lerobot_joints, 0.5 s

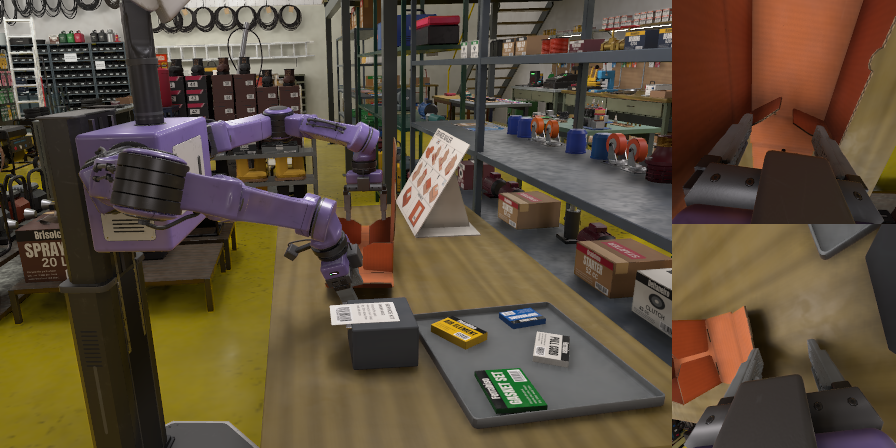R joints 110 59 54 118 -82 -48 77, 496 -170 37, 31 35 -88, -2 -93 -38, 65. L joints 100 53 78 100 -55 -101 -18, 521 245 88, 2 1 -100, -100 8 -2, 86. Torso joints 682. Base. Camera 527 -1191 486, -6 96 -28, 100 5 -3
{"right_j1.pos": 110.4, "right_j2.pos": 59.1, "right_j3.pos": 53.9, "right_j4.pos": 118.4, "right_j5.pos": -82.1, "right_j6.pos": -48.3, "right_j7.pos": 76.7, "right_grip.pos": 69, "left_j1.pos": 99.7, "left_j2.pos": 53.4, "left_j3.pos": 77.6, "left_j4.pos": 99.5, "left_j5.pos": -54.7, "left_j6.pos": -101.2, "left_j7.pos": -18.0, "left_grip.pos": 91, "t1.pos": 681.6, "forward.pos": 0.0, "left.pos": 0.0, "turn_left.pos": 0.0}

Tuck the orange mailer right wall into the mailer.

{"right_j1.pos": 94.0, "right_j2.pos": 50.8, "right_j3.pos": 69.9, "right_j4.pos": 101.4, "right_j5.pos": -39.1, "right_j6.pos": -49.2, "right_j7.pos": 43.0, "right_grip.pos": 70, "left_j1.pos": 98.4, "left_j2.pos": 53.0, "left_j3.pos": 77.2, "left_j4.pos": 98.6, "left_j5.pos": -54.7, "left_j6.pos": -100.3, "left_j7.pos": -18.9, "left_grip.pos": 91, "t1.pos": 681.6, "forward.pos": -0.1, "left.pos": 0.0, "turn_left.pos": 0.1}
